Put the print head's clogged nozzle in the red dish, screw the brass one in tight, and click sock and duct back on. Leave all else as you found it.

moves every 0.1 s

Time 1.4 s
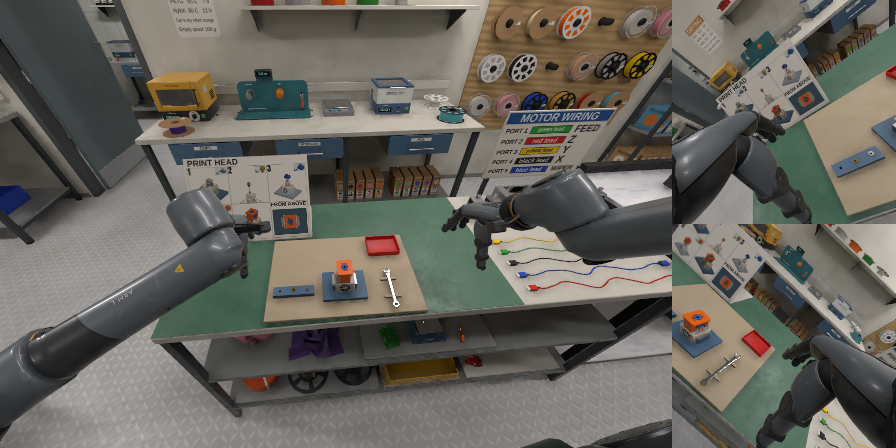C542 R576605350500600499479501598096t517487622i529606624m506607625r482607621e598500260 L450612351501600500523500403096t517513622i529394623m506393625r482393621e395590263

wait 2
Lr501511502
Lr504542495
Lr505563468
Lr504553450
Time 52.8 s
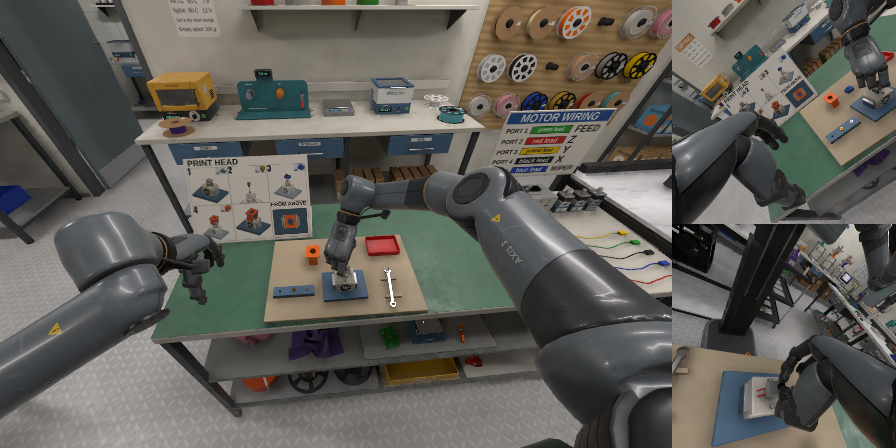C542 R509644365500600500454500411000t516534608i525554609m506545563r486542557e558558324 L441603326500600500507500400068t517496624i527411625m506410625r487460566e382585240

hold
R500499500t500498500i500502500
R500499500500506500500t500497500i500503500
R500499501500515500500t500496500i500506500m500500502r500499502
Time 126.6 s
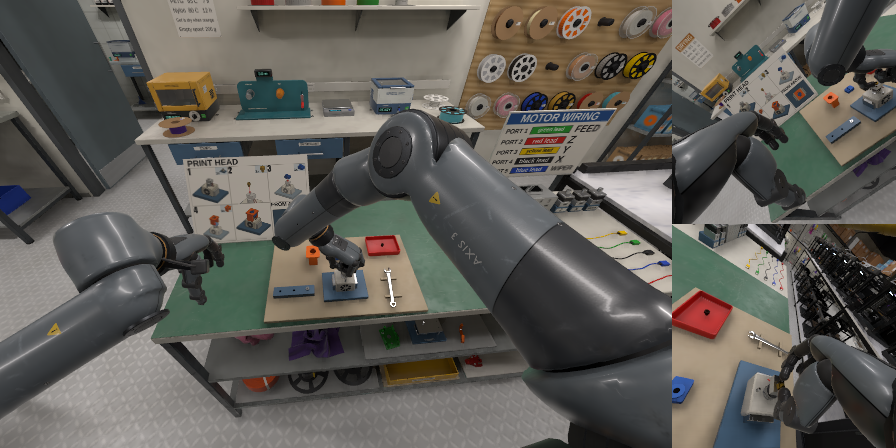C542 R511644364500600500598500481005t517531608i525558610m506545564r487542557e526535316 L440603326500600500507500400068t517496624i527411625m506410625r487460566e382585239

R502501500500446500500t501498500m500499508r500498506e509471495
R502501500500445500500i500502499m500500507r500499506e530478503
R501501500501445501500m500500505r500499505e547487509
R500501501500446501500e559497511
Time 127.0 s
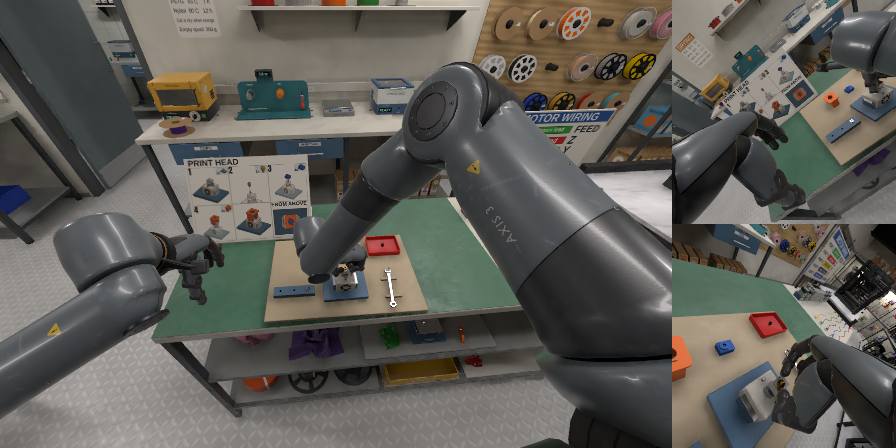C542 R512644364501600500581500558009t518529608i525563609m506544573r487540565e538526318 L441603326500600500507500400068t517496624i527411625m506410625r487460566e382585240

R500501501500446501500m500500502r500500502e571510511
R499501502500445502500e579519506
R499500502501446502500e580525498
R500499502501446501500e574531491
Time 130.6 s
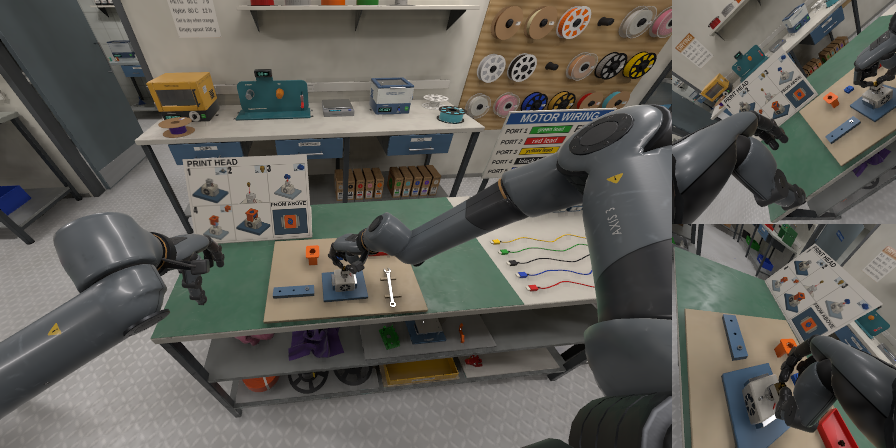C542 R510645366499600500438500579000t515533607i525554609m506544569r487540561e582535316 L440603326500600500507500400068t517496624i527411625m506410625r487460566e381585240

R502501497500555499500m500500497r500501497e493512506
R502502496499554499500
R502502495499553500500t504512495m500500497r500501498e471509512
R501502495499554500500e463510513
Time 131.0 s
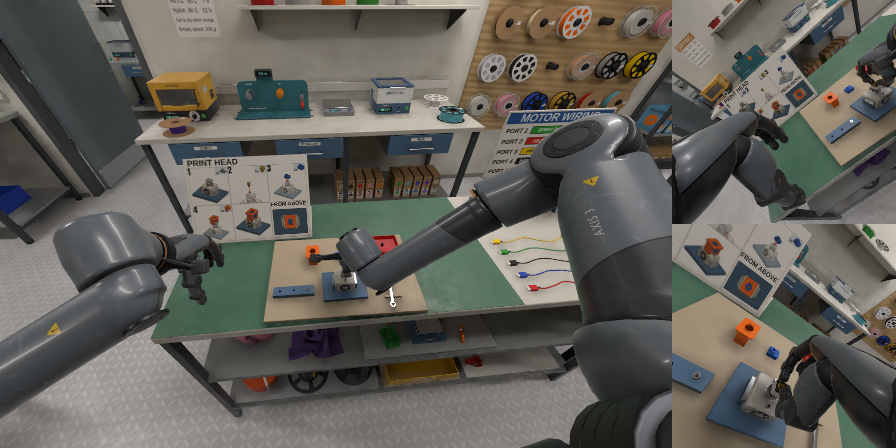C542 R511644365499600500514500599000t516534608i525554609m506544566r487541558e575539319 L440603326500600500507500400068t517496624i527411625m506410625r487460566e381585239

R500502495499554500500e464512511
R500502495499555500500i499490493m500501499r500501499e465515509
R499501496499555499500e466517507
R499501496499552499500e470519505
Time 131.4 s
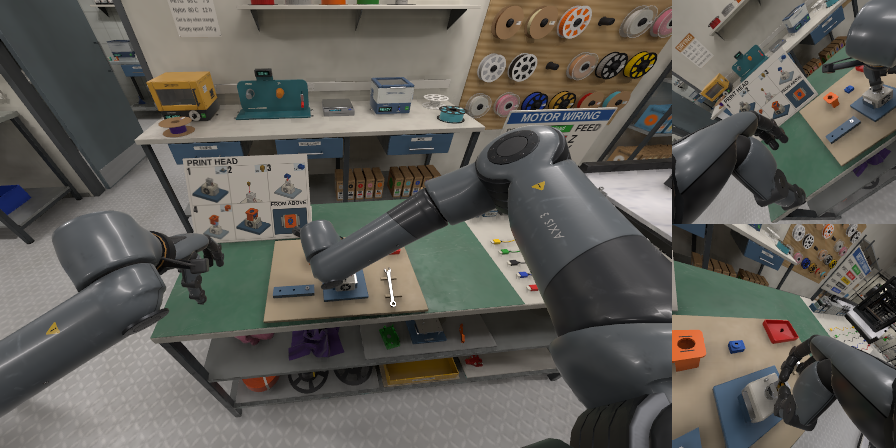C542 R512644364499600500582501557000t517534608i525555610m506544564r486542557e561545323 L440603326500600500507500400068t517496624i527411625m506410625r487460566e382585240

R499501497499539500500e478515503
R499501497499525500500
R499500498500518500500
R499500498500517500500
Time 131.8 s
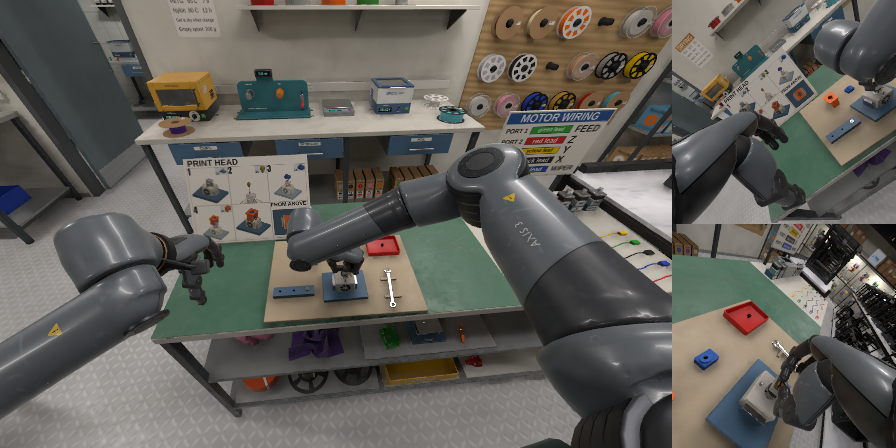C542 R511645364500600500599500516000t518534608i525555609m506545564r486542556e554550324 L440603326500600500507500400068t517496624i527411625m506410625r487460566e382585239

R499500498500516500500
R498502496499515500500e472482498
R499503496498519500500e444457490
R500501498499524499500e437465485
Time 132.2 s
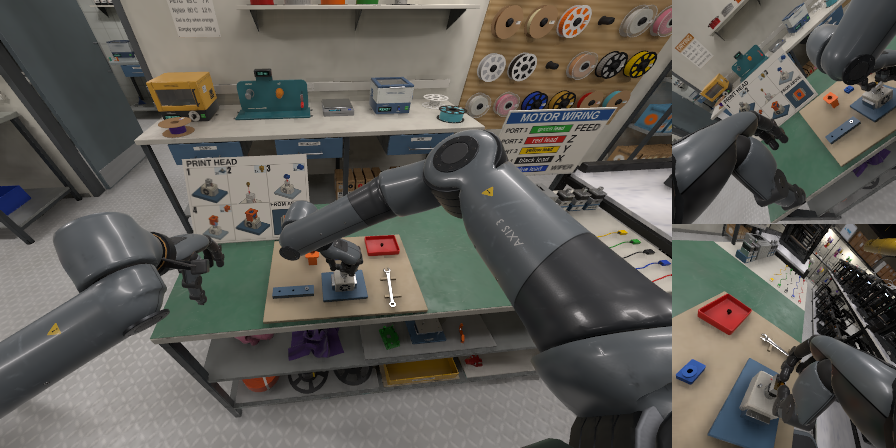C542 R510644363499600499600501490000t519534608i525555609m506545564r486542556e541542322 L440603325500600500507500400068t517496624i527411625m506410625r487460566e381585239

R499500499500527499500e447486484
R500500500500527500500t500510495i499490494e459499486
R499499500501520500500t500505498i499495498e473503490
R499498500501509500500t501500500i500500499
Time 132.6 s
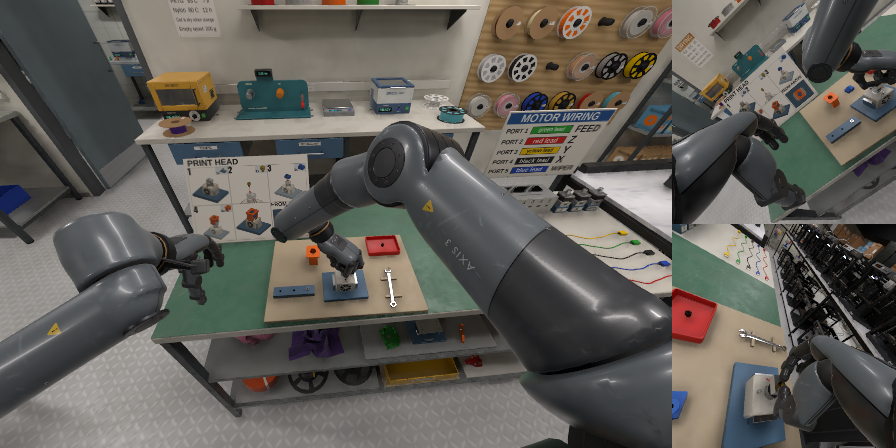C542 R510644364500600500589500455000t517534608i525555609m506545564r486542556e524539317 L440603326500600500507500400068t517496624i527411625m506410625r487460566e382585239

R500498499t502499500i500501500
R500498499500501500500t501498500i500502500
R502494500500500500500t501497499i500503500e498494498
R506486501500498500500t500495500i501507500m500500502r500499502e504486499
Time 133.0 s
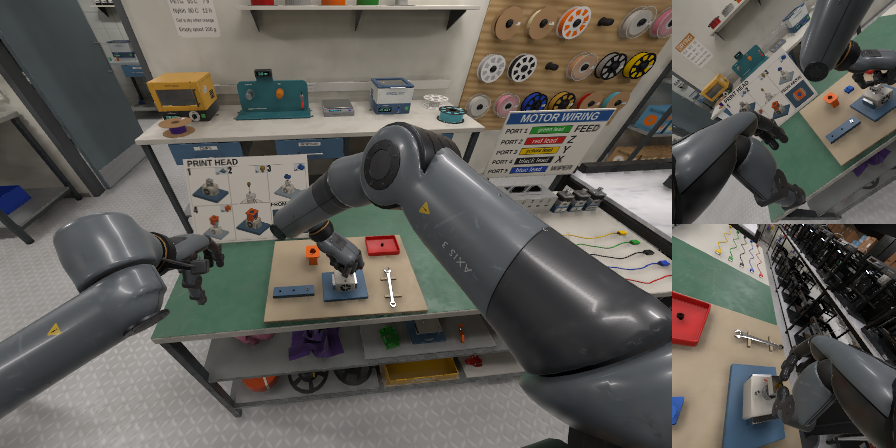C542 R510643364500600500588500453002t519532608i525556609m506545564r486542556e524538316 L440603326500600500507500400068t517496624i527411625m506410625r487460566e382585239

R517485501500492500500t499496500i500507500m500500506r500499505e519478502
R533492501500485500500t499498500m500498507r500498507e532477506
R542498501500480500500t499500500m500499507r500498506
R546501501500479500500m500500505r500499505
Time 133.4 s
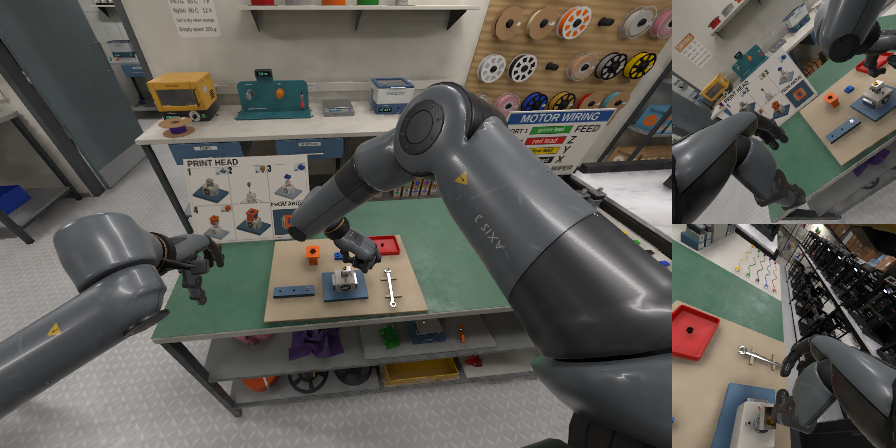C542 R523639364500600500596500471008t518528608i525563609m506543571r487540563e534529318 L440603326500600500507500400068t517496624i527411625m506410625r487460566e382585239

R545501501500479500500m500501504e529478498
R544500500500480500500r500501502e541484500
R537500500501483500500e543491501
R530501501501487500500r500500501e536496500
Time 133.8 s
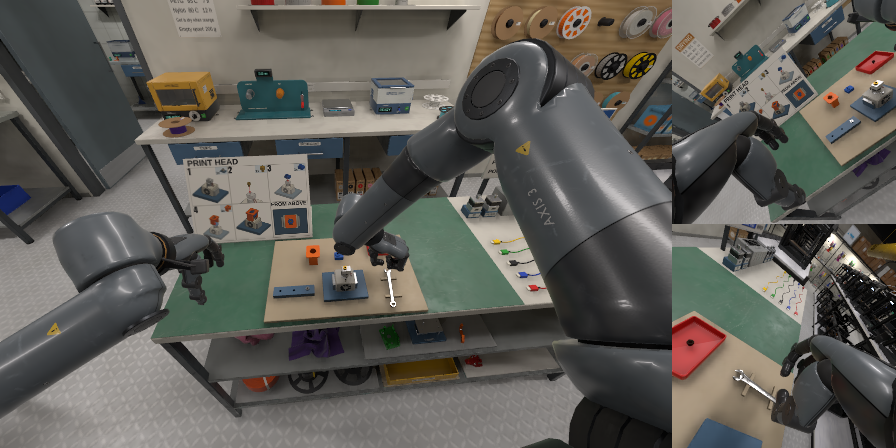C542 R541639364500600500600500500009t518529608i525563609m506544575r487540566e550522317 L440603326500600500507500400068t517496624i527411625m506410625r487460566e382585239

R518501500500491500500e523499500
R507500500
hold
hold
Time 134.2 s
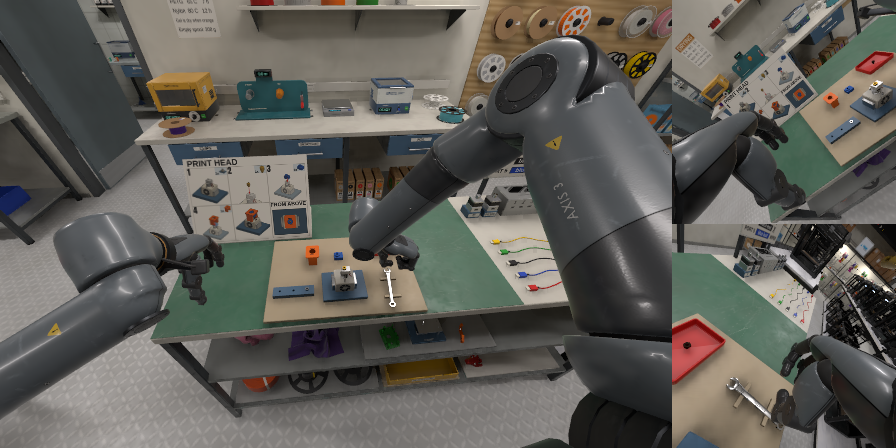C542 R546640364499600500600501508009t518529608i525563609m506544575r487540567e556521317 L440603326500600500507500400068t517496624i527411625m506410625r487460566e381585239

hold
hold
hold
R501499499
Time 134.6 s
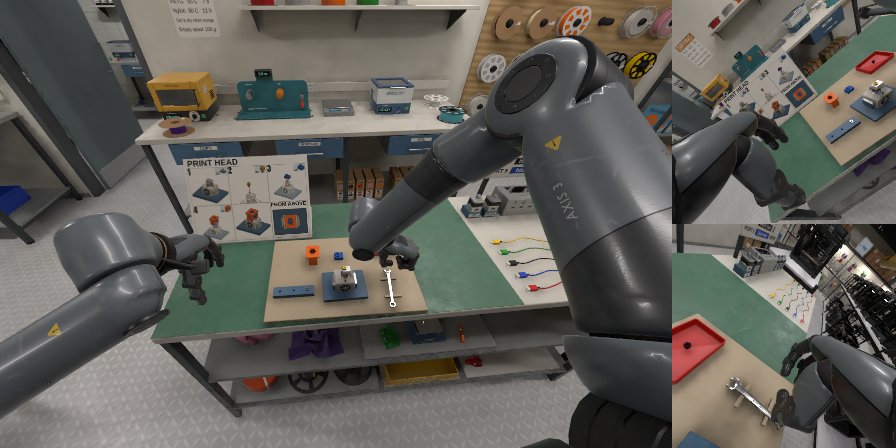C542 R546640364500600500600500508009t518529608i525563609m506544575r487540567e556522317 L440603326500600500507500400068t517496624i527411625m506410625r487460566e381585239

hold
hold
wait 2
Rt499499501i500502502m500500501
Rt499492508i501512511m500501513
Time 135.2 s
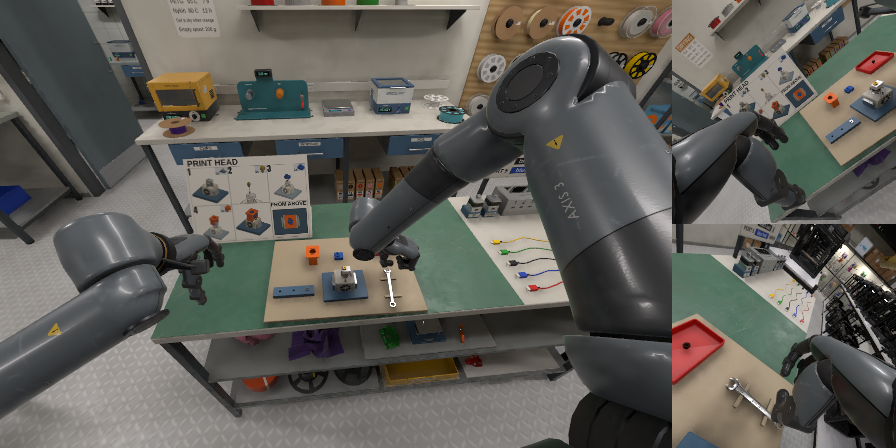C542 R546639364500600500600500508009t518528608i525564609m506544575r487540567e556521317 L440603326500600500507500400068t517496624i527411625m506410625r487460566e381585239

R500500500t499480515i502528516m500512534
Rt500466513i503536511m500542546
Rt501470507i503530503m500555535
Rt501479500m500550516
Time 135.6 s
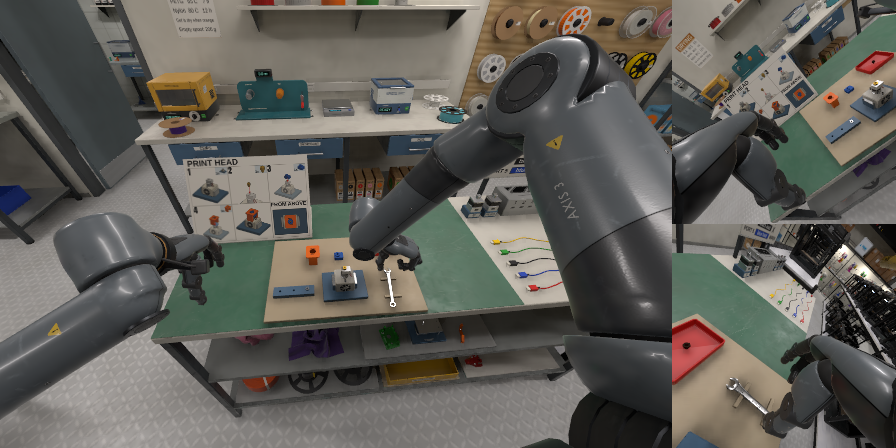C542 R546640364500600500600500508075t517498623i529601625m506578623r487540567e556521317 L440603326500600500507500400068t517496624i527411625m506410625r487460566e382585239

Rm500526502
Rt500495499m500512500
hold
hold
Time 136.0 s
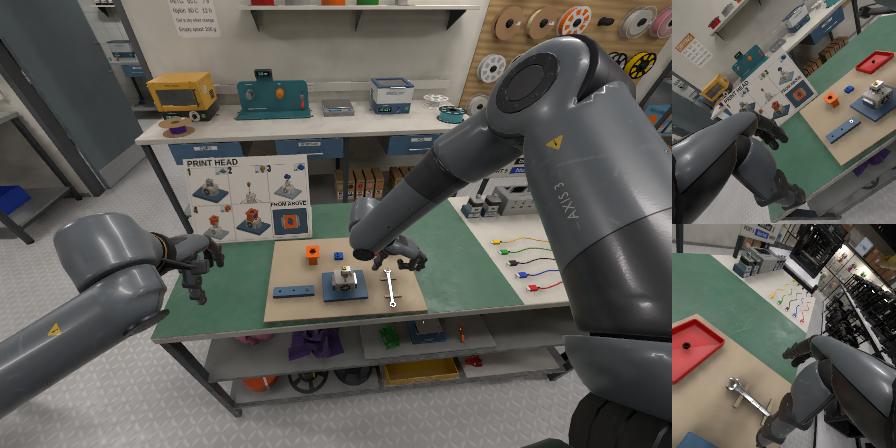C542 R546640364500600500600500508096t517487622i529606623m506607625r487540567e556521317 L440603326500600500507500400068t517496624i527411625m506410625r487460566e382585239

hold
hold
R500508499t500503501i499492502m500497500e504508503 L508507508501499495500
R499517499t500508501i499487501m500491499e509519507 L517514516501499489500
R499525499500501500500t500511501i499485501m500489499e512526509 L525520523501500484500
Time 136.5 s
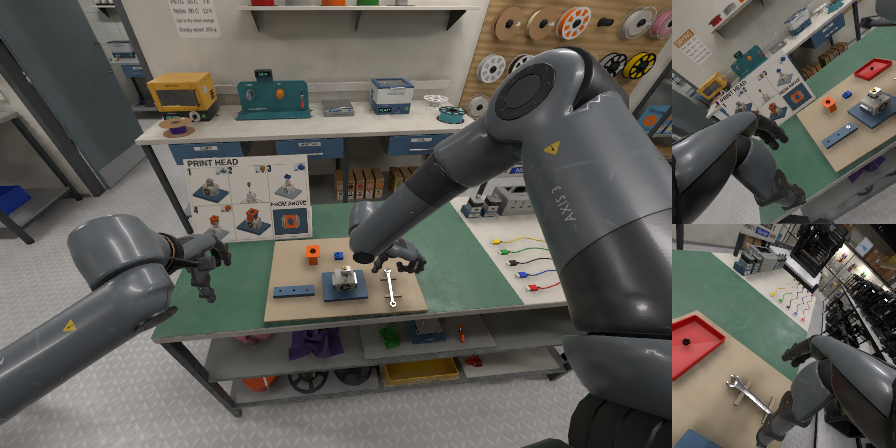C541 R546643364500600500600500508094t517490623i528599625m506603625r487540567e558525319 L444606329508600501508500400068t517496624i527411625m506410625r487460566e384588241

R500527500t500511501i499489500m500489500e513528508 L530524528502500481500
R500523500t499512500i499489500m500488500e510525506 L532527529502500479500
R500516500t499513500i499488500m500488500e506518504 L531527529502499479500
R500508499t500512500i499489500m500488500 L531527528502499478500
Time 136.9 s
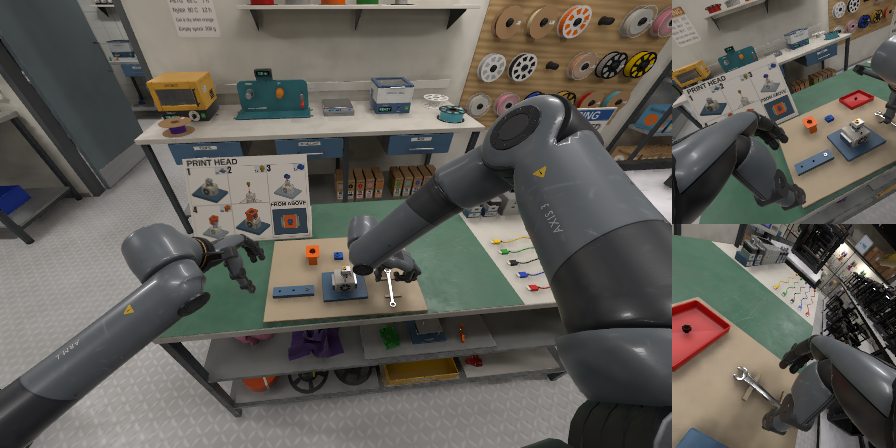C542 R546652363500600500600500507064t517505624i527583625m506588624r487540567e562535321 L458616341537593502508499400068t517496624i527411625m506410625r487460566e392599245

Rt500512500i499488500m500488500 L532527528503499478500
Rt500511500i499488500m500488500 L533527528503499479500
Rt500510500i499494500m500488500 L533528528503499480500
Rt500509500i499494500m500489500 L534530525502499482500
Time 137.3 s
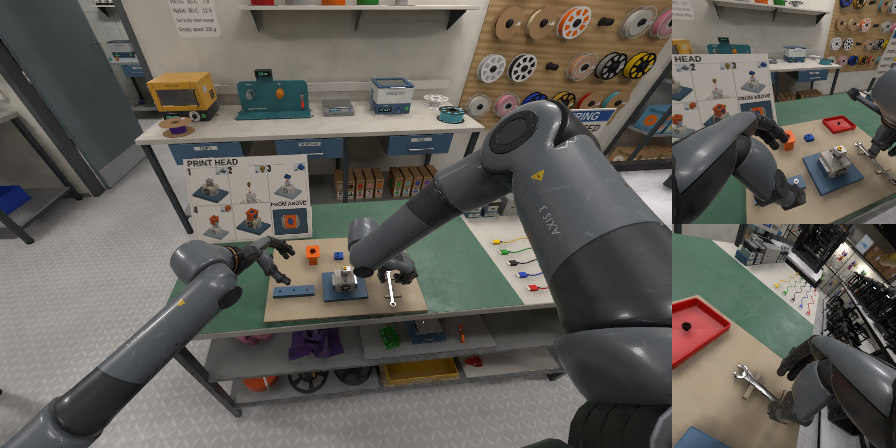C542 R546653363500600500600500507036t517519624i526570625m506573625r487540567e562536322 L473627354564577505509500400068t517496624i527411625m506410625r487460566e404610248

Rt500508500m500495500 L535531521502499485500
Rt500503500m500497500 L536530516502499490500
L536530511501500494500
Rt500503499i500497499m500496499r500500499 L529524506501500497500
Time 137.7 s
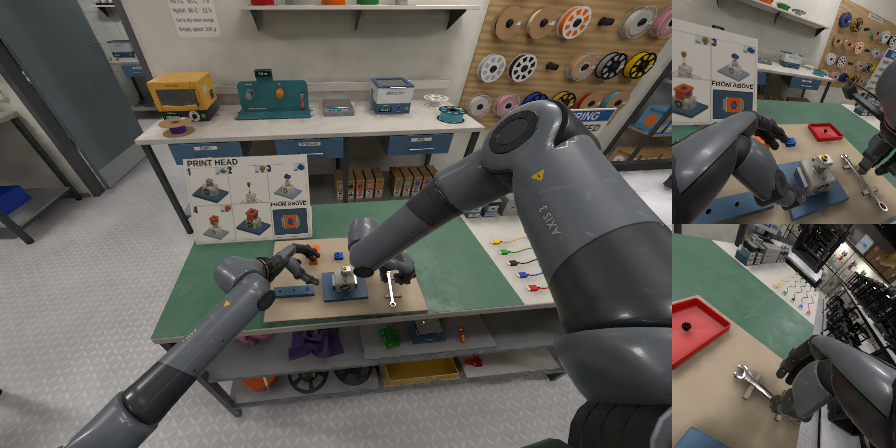C542 R546653363500600500600500507026t517525624i525567625m506567625r487540567e562536322 L489640362575565506509499400068t517496624i527411625m506410625r487460566e417616253

Rt500502500i500500499m500499500r500501500 L520517503
Rt500503499i500499499m500499499r500500499 L511509500
Rt500500501i500502500m500501500r500500501 L503503500
hold
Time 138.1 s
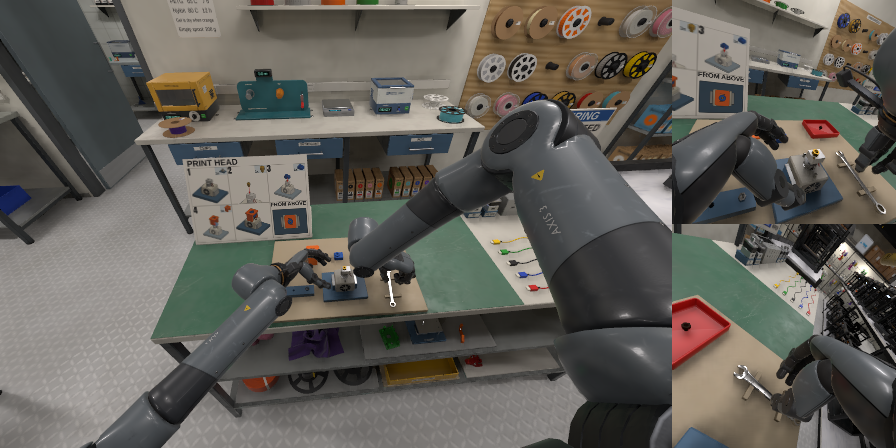C542 R546653363500600500600500507022t517528623i525566624m506566624r487540566e562536322 L494645363576565507509500400068t517496624i527411625m506410625r487460566e421618253

Ri500501501
hold
hold
R498505500500505500500e503511502 L507506501
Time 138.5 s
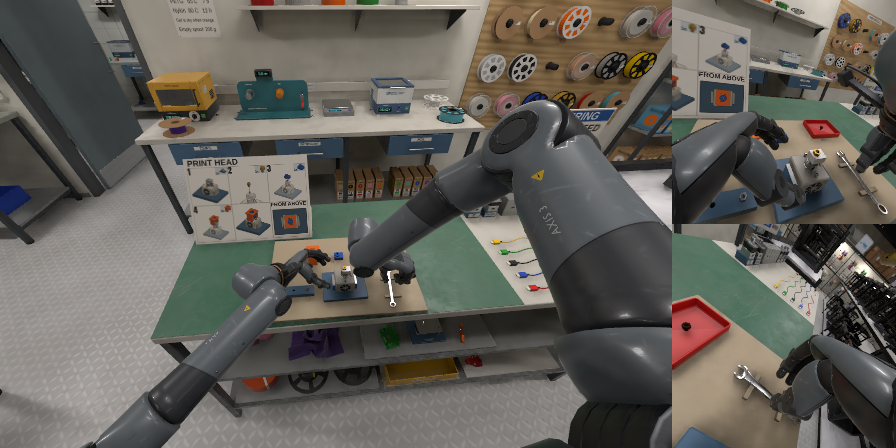C542 R546653363500600500600500507023t517527624i525567625m506566624r487540567e562536322 L494645363576565507510500400068t517496624i527411625m506410625r487460566e421618253

R497511500500510500500e505520503 L513513502500499500500
R499516500500508500500e506524503 L518516503
R500518500500504500500e506523502 L519516503
R500514500e505517501 L518514502
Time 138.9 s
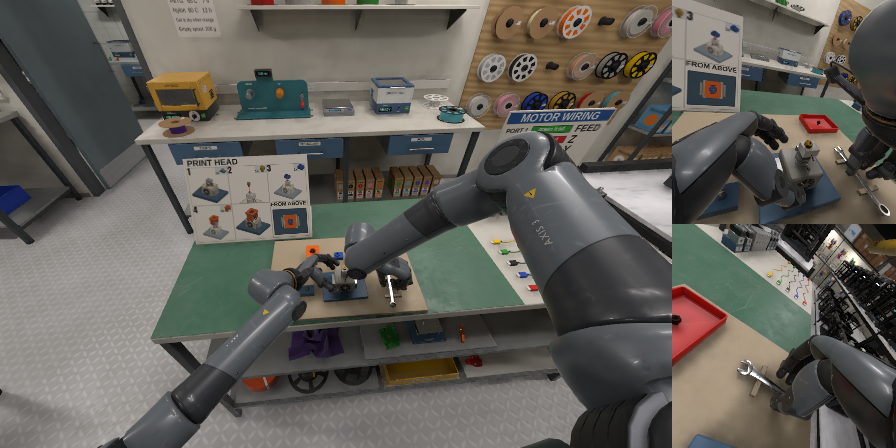C542 R545660363500600500600500497023t517527624i525567625m506566624r487540567e564545323 L502652364576565508510500401068t517496624i527411625m506410625r487460566e428620254

R500509500e505512500 L515512501
L508507500
R500501499 L502502499
hold
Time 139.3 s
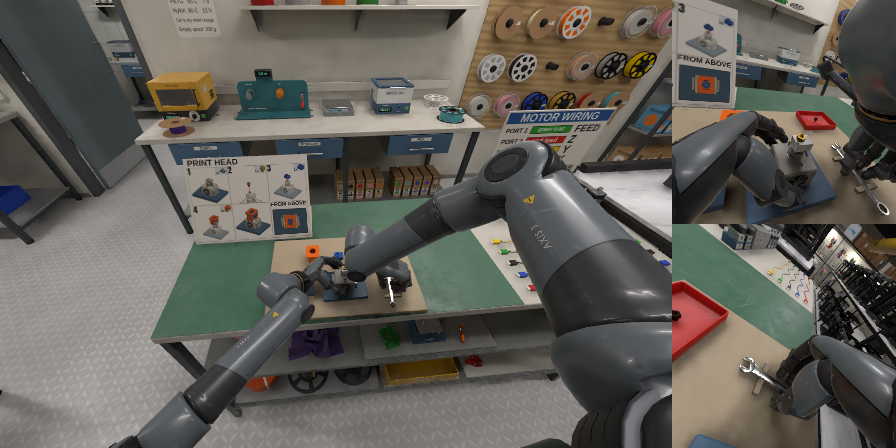C542 R545662363500600500600500497023t517527624i525567625m506566624r487540567e565548323 L505654364576565508510500401068t517496624i527411625m506410625r487460566e432621255

Rt500505500i500496500m500498501 Lt500498500i500502500m500503500
Rt500507500i499494500m500496501 Lt500496500i500504500m500505500
Rt500507499m500495500
Rt500507500i499494500m500494500 Lt500496500i500504500m500505500
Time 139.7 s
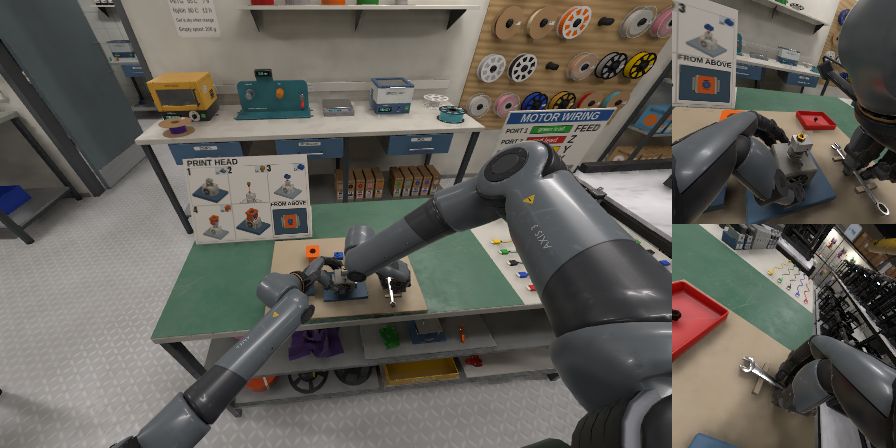C542 R545662363500600500600500497012t517533624i525561625m506562625r487540567e565548323 L505654364576565508510500401061t517492624i527414625m506415625r487460566e432621255

Rt500506500i499494500m500494500 Lt500496500i500504500m500505500
Rt500505500i499494500m500495500 Li500504500m500505500
Rt501504499i500497499m500498499 Lt499496500i500505500m500506500
Rt501511496i500494497m500496497r500500498 Lt499496500m500500499
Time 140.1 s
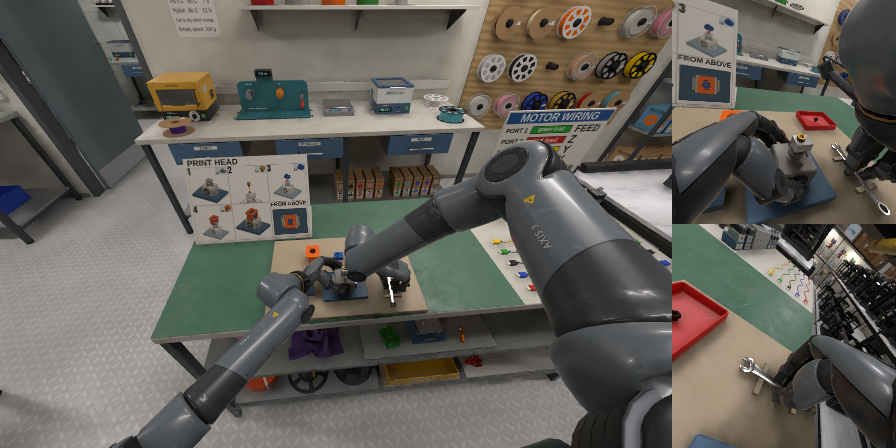C542 R545662363500600500600500497008t517535625i524558626m506559625r487540567e565548323 L505654364576565508510500401053t517488624i527419625m506419625r487460566e432621255

Rt502518493i499491496m500493496r500500497 Lt500496500i500499500
Rt502520492i499490496m500492496 Lt500496500i500499500
Rm500491496r500500497 Lt501494499i500504499m500505499
Ri499489496r500500497 L500500500t501480497i499513499m500513498r500499498
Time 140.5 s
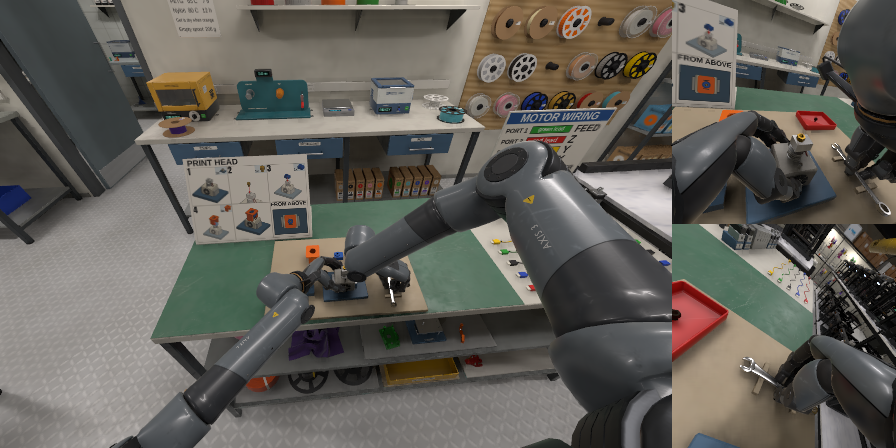C542 R545662363500600500600500497005t516537623i524558625m506559624r487540563e565548323 L505654364576565508510500401050t517485624i527418625m506418624r487460566e432621255

Rr500500497 Lt503467491i498520496m500520495r500500497
Rr500500497 Lt503463490i498521497m500520495
Lt504462488i498521496m500521494r500500497
Rr500500497 Lr500500497
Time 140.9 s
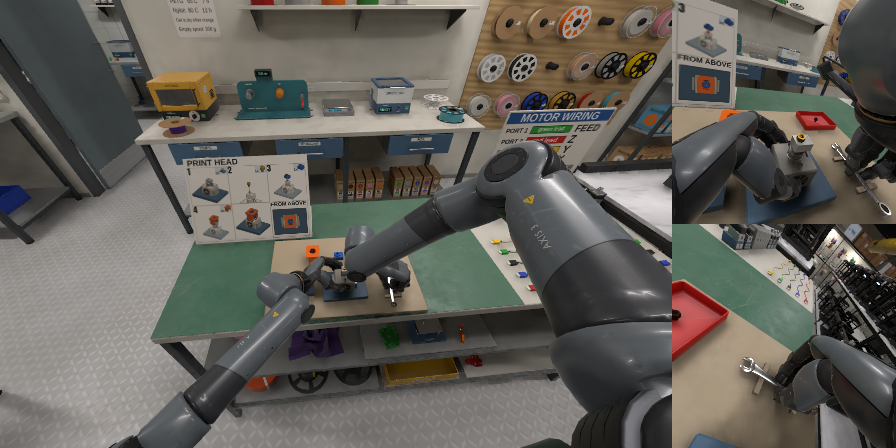C542 R545662363500600500600500497005t516536623i524558625m506559624r487540560e565548323 L505654364576565508510500401047t517484623i527420625m506420624r487460563e432621255

hold
Lr500500497
Rt503519493r500501498
hold
Lr500499498
Rr500502499
R499500500
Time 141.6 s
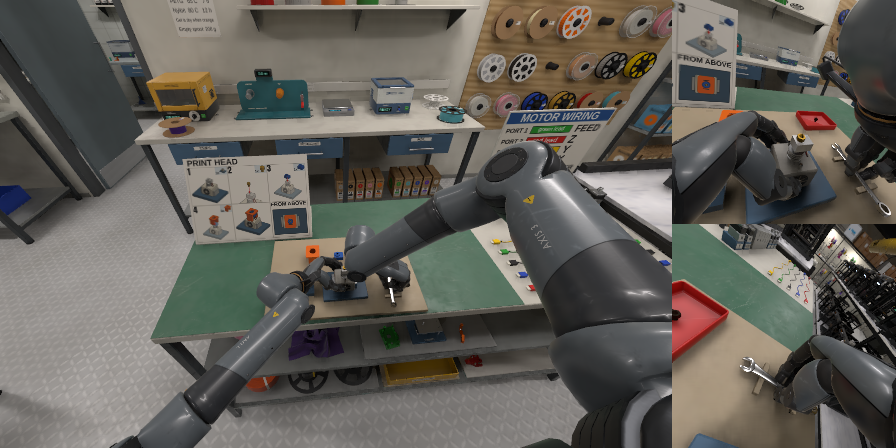C542 R545662363500600500600500497005t516536623i524558625m506559624r486542556e565548323 L505654364576565508511500401047t517484623i527420625m506420624r487459558e432621255

Lr500499499
hold
hold
R500494499
R500489499
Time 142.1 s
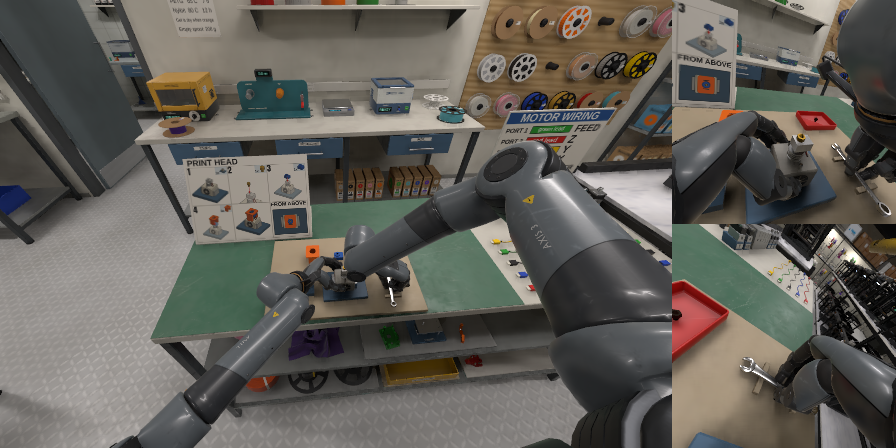C542 R545661363500600500600500497005t516536623i524558625m506559624r486543556e565548323 L505654364576565508510500401047t517484623i527420625m506420624r487458557e432621255

R500487500
R499489500
hold
R500498500
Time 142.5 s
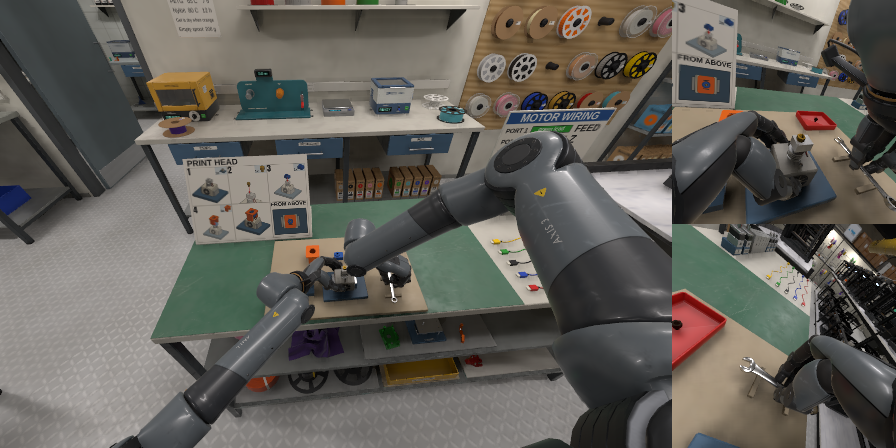C542 R545657363500600500600500497005t516536623i524558625m506559624r486543556e567545322 L505654364576565508511500401047t517484623i527420625m506420624r487458557e432621255

hold
hold
R499493499500493500500e509498498
R497486500500485500500e515493496
R496480500501478500500e523491493
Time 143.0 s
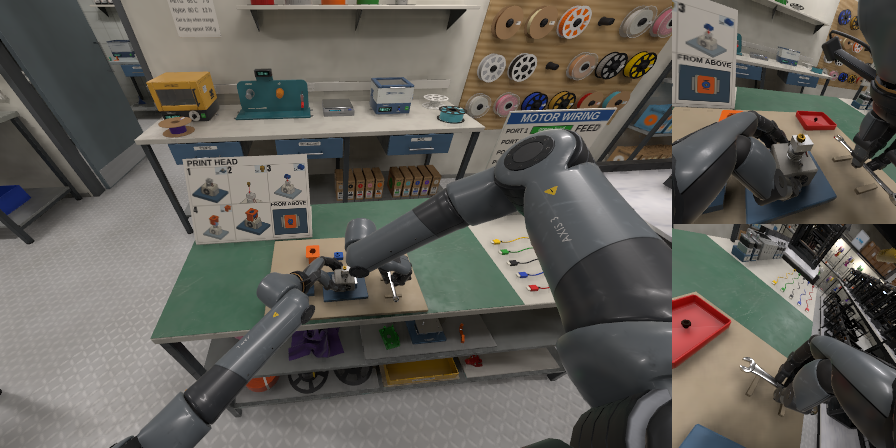C542 R544654363500600500600500507005t516536623i524558625m506559624r486543556e570544321 L505654364576565508510500401047t517484623i527420625m506420624r487458557e432621255

R494476501501473500500e526490491
R493478501501471500500e527494490
R492482503501470500500e524494490
R492486503501470500500e518493491
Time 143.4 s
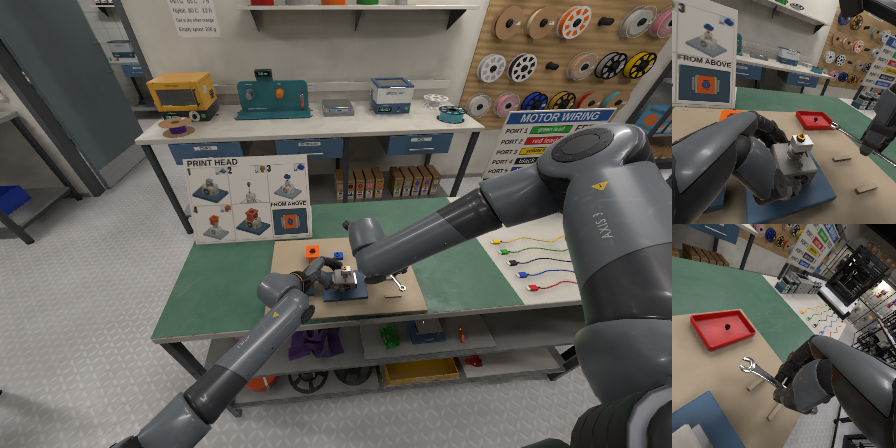C542 R541645364500600501588500548005t516536623i524558625m506559624r486543556e581541317 L505654364576565508510500401047t517484623i527420625m506420624r487458557e432621255

R491489504501470499500e521499490
R491492504501471499500
R491494504501471500500
R490495505502471500500
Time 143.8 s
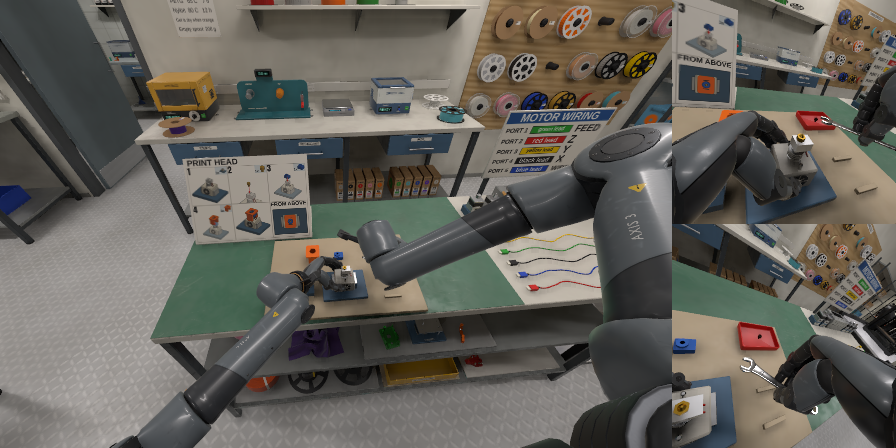C542 R537641366500600502558498581005t516536623i524558625m506559624r486543556e589539313 L505654364576565508510500401047t517484623i527420625m506420624r487458557e432621255

R490497505502471500500
R490499505501470500500
R490500506501470500500e517505490
R491500506502471500500t504519493e514506491
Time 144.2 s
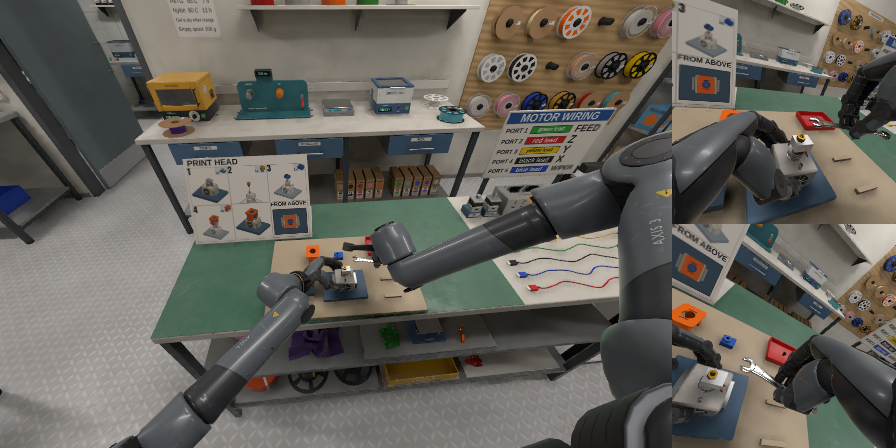C542 R533640368500600503517497599005t516536623i524558625m506559624r486543556e595540310 L505654364576565508510500401047t517484623i527420625m506420624r487458557e432621255

R491500506502473500500e510502493
R492500505501478500500e505501496
R495500504501484500500e504500497
R498500502501492501500
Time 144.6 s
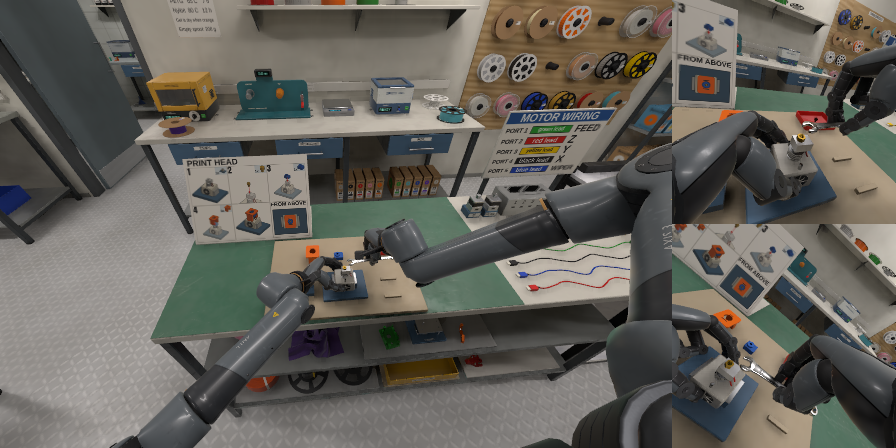C542 R529640370499600505483494598005t517536624i524558625m506558624r486543556e598540308 L505654364576565508510500401047t517484623i527420625m506420624r487458557e432621255

hold
R500500500
R500500500500500500500
hold
R499501500
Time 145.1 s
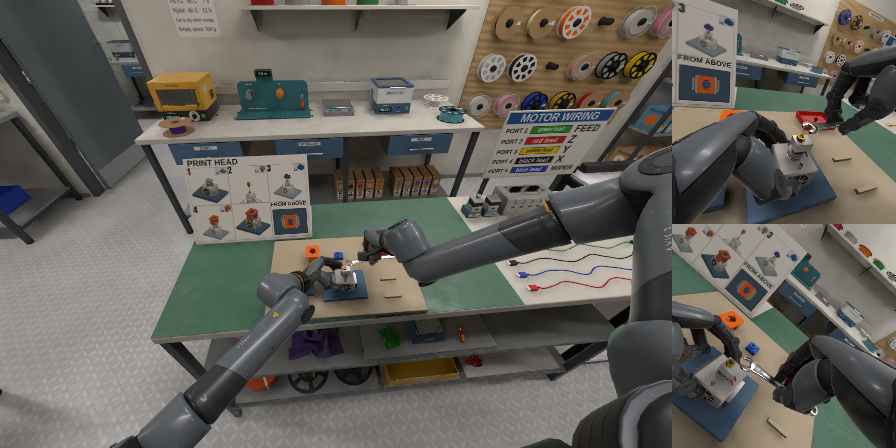C542 R529640371498600506481494598005t517536624i524558625m506558624r486543556e598541307 L505654364576565508510500401047t517484623i527420625m506420624r487458557e432621255

R499504499499497502500
R500507499499494503500
R500505499499495502500
hold
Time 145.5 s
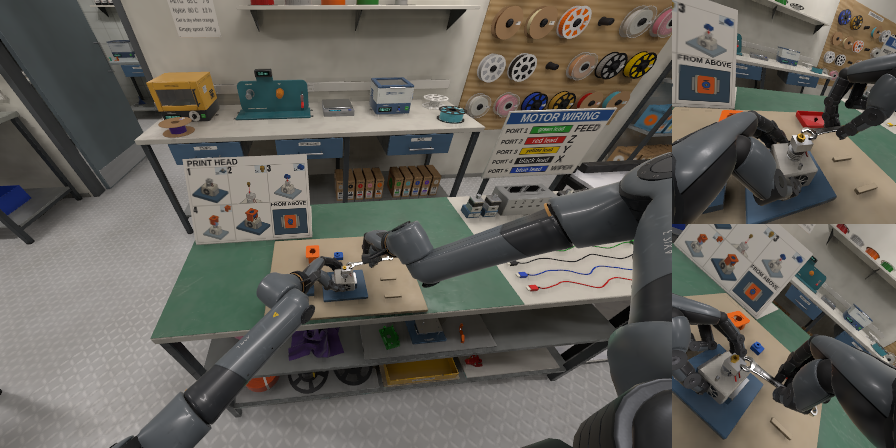C542 R529643370496600504475495597005t517536624i524558625m506558624r486543556e599542307 L505654364576565508511500401047t517484623i527420625m506420624r487458557e432621255

R498499498
R496500497
R495500497
R494500497
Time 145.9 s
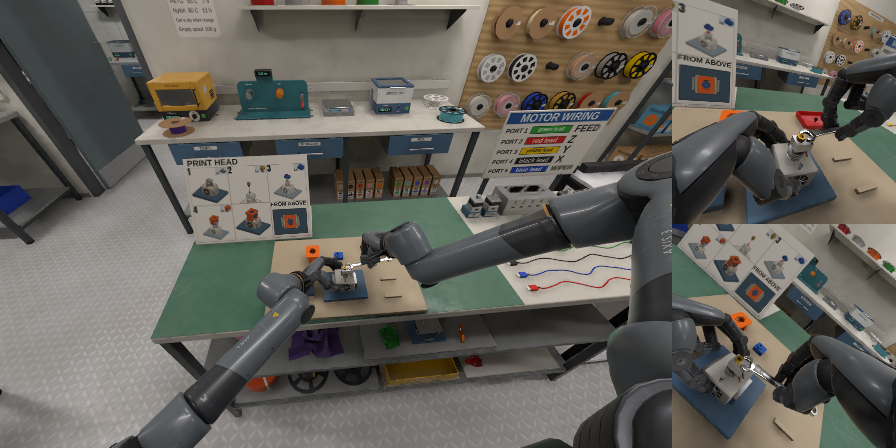C542 R528643370495600504475495597005t517536624i524558625m506558624r486543556e599542307 L505654364576565508510500401047t517484623i527420625m506420624r487458557e432621255

R493500496
R494500496
R496500498
hold
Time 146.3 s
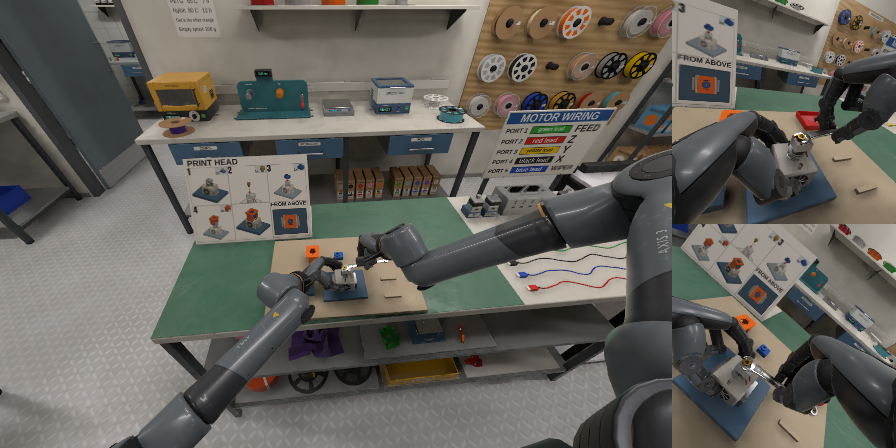C542 R525643368495600504475495597005t517536624i524558625m506558624r486543556e598543308 L505654364576565508510500401047t517484623i527420625m506420624r487458557e432621255

hold
R501499496500506500500
R501499493500511500500t502519493m500492497
R501500492500514500500
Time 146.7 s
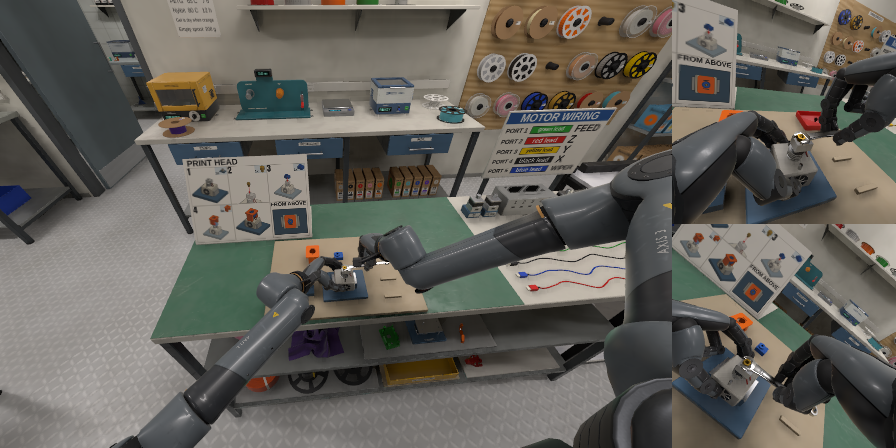C542 R526643367496600505483495598005t517536624i524558625m506558624r486543556e598543308 L505654364576565508510500401047t517484623i527420625m506420624r487458557e432621255

R501500492500514500500e495499504
R500500492500514500500
R500500492500514500500
R500500491500514500500
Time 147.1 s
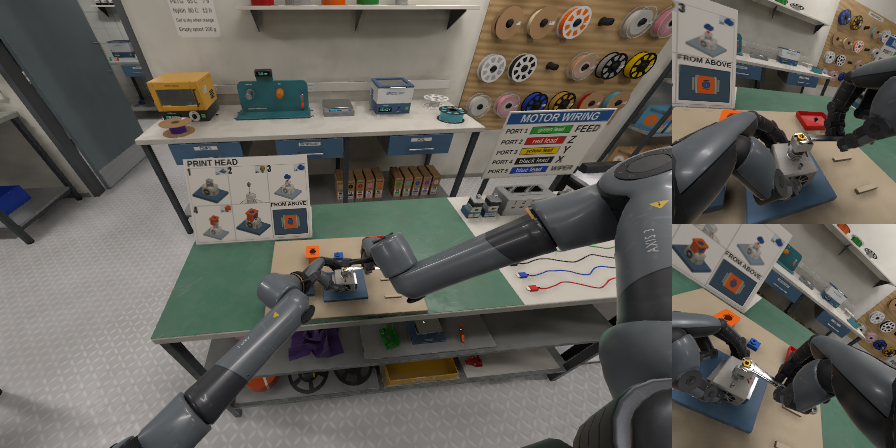C542 R526643364497600506504494600005t516537623i525558625m506559625r486543556e595544310 L505655364576565508510500401047t517484623i527420625m506420624r487458557e432621255

R499500491500514500500
R499500490499514500500
R498500490499513500500t503517494i499488496m500490495e488500507
R498500490499511499500e488499507
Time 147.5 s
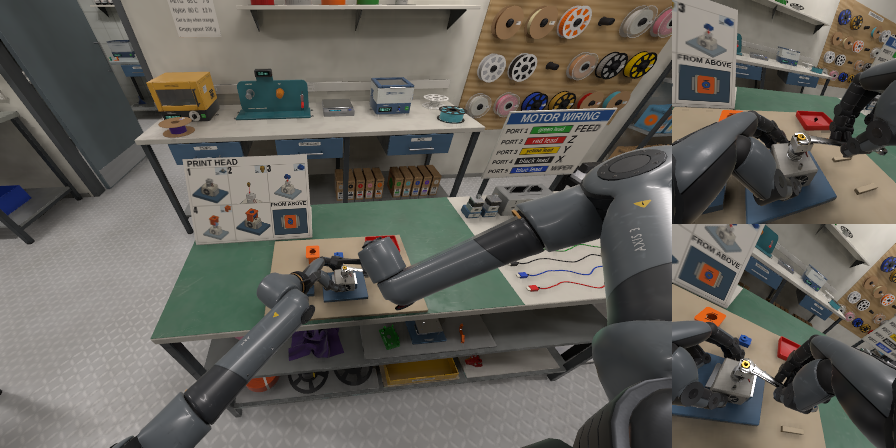C542 R526643361498600506525495597005t516538623i525559625m506560625r486543556e592545312 L505655364576565508510500401047t517485623i527421625m506421624r487458557e432621255

R498500491500509499500e492503505
R498500492500505500500e497504502
R497501492e499501501
R497500492
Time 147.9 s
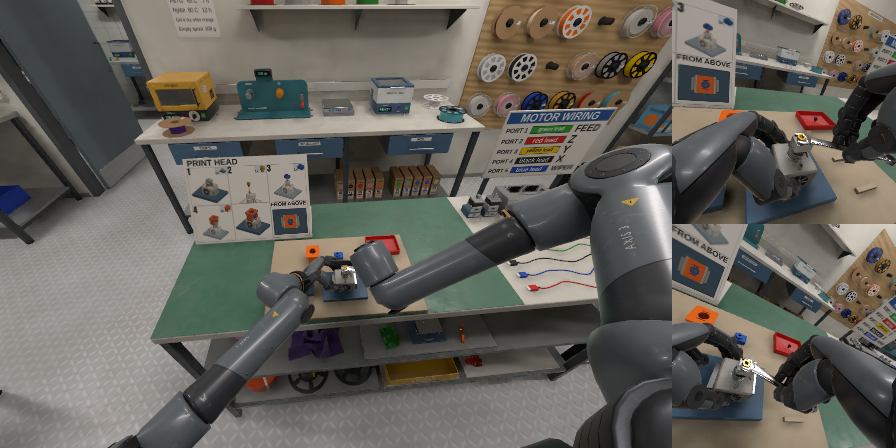C542 R525643359499600507533494594005t517538623i525560626m506560625r486543556e590545313 L505654364576565508510500401047t516485623i526421625m506421624r487458557e431621255

R497500492
R497500493
Rt502515495i499485495m500489495 Lt504461489m500520495r500499499
R498501498
